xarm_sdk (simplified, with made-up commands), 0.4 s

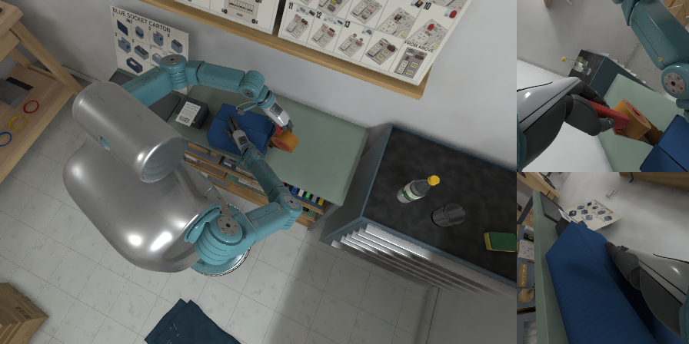R 392 106 906, 17 38 -91, 39 82 42, 32, tips 55 104 74, 25 147 92, 4 155 100. L 478 -58 1129, 21 4 -98, -13 99 1, 16, tips 15 -31 124, 20 -61 126, 5 -62 125. Base. Camera 45 -369 2072, 24 24 -94, 69 -73 -1
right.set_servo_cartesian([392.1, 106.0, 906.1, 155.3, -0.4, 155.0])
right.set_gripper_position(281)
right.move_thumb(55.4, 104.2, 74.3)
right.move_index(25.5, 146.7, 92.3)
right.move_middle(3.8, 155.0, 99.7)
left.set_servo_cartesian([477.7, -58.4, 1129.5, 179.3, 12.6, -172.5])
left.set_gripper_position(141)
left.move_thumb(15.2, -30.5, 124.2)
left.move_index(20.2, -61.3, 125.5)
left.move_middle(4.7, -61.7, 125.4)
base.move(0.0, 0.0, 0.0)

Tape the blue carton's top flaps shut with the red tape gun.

right.set_servo_cartesian([387.7, 103.8, 888.5, 155.9, 0.0, 155.2])
right.set_gripper_position(255)
right.move_thumb(56.7, 103.3, 74.2)
right.move_index(27.8, 141.0, 99.5)
right.move_middle(4.3, 152.8, 102.6)
left.set_servo_cartesian([504.1, -61.4, 1131.7, 177.7, 7.4, -160.3])
left.set_gripper_position(13)
left.move_thumb(18.9, -59.5, 113.1)
left.move_index(20.2, -41.2, 117.5)
left.move_middle(4.9, -52.0, 120.9)
base.move(-0.1, -0.1, 0.0)
